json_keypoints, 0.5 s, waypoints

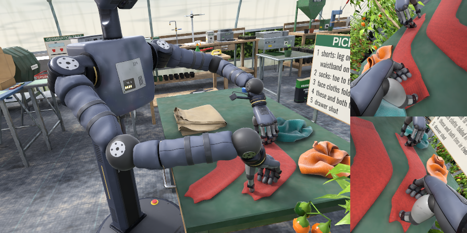R 613 -3 836, 0 0 -100, 14 99 0, 44, tips 15 17 125, 21 76 125, 4 76 125, -13 77 122, -28 79 109. L 533 272 836, 0 0 -100, -71 71 0, 43, tips 15 -18 125, 21 -76 126, 4 -76 125, -12 -77 122, -28 -79 109. Base. Camera 794 -590 1317, -58 72 -38, 80 60 -9
{"right": {"points": [613.6, -3.6, 955.9, 608.7, -35.0, 835.8, 617.7, 28.6, 836.0], "thumb": [14.9, 17.1, 124.6], "index": [20.9, 76.4, 125.2], "middle": [4.1, 76.3, 125.0], "ring": [-12.7, 76.9, 121.8], "little": [-27.5, 79.2, 109.0]}, "left": {"points": [532.8, 272.4, 956.3, 510.3, 294.3, 836.2, 555.0, 249.6, 836.3], "thumb": [14.6, -17.7, 124.6], "index": [20.8, -76.1, 125.7], "middle": [3.9, -75.8, 125.4], "ring": [-12.3, -77.2, 121.8], "little": [-27.6, -78.9, 108.9]}, "base": [0.0, 0.0, 0.000]}

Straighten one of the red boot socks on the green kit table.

{"right": {"points": [613.6, -2.2, 954.7, 609.6, -28.8, 834.7, 617.2, 24.9, 834.8], "thumb": [14.8, 22.7, 124.1], "index": [20.9, 72.4, 125.1], "middle": [4.1, 72.4, 125.0], "ring": [-12.7, 71.9, 121.8], "little": [-27.5, 74.2, 109.0]}, "left": {"points": [534.4, 270.5, 955.2, 515.6, 288.8, 835.1, 552.9, 251.5, 835.2], "thumb": [15.6, -22.6, 124.6], "index": [20.7, -70.6, 125.7], "middle": [3.9, -71.4, 125.4], "ring": [-12.3, -72.2, 121.8], "little": [-27.6, -72.3, 108.9]}}
